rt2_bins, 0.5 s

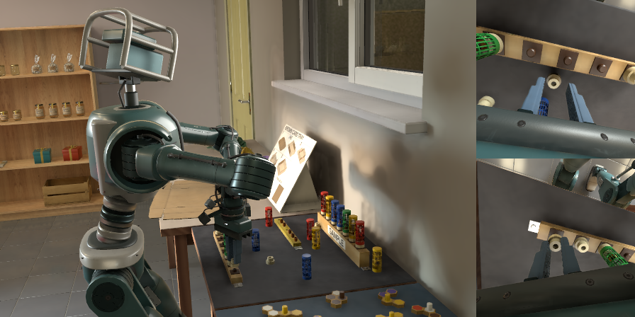R 274 -144 64, -1 1 -100, -51 86 2, 17. L 312 50 36, 0 0 -100, -1 100 0, 35. Base. Camera 92 -1508 670, 15 96 -23, 99 -16 -5

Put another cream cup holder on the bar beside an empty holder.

0 128 129 127 128 128 128 226 128 128 128 128 128 128 173 128 128 128
